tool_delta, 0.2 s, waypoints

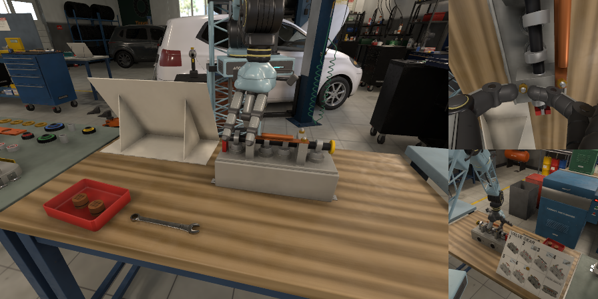R 84 235 588, -1 100 0, -42 0 -91, 13, tips 0 -20 157, 30 124 157, 0 16 160, -30 124 157. Base. Camera 394, 0 47 88, 100 0 0

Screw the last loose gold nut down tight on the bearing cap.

R500500500500500501493t500505500i500500500m500496500r500500500 B500500500
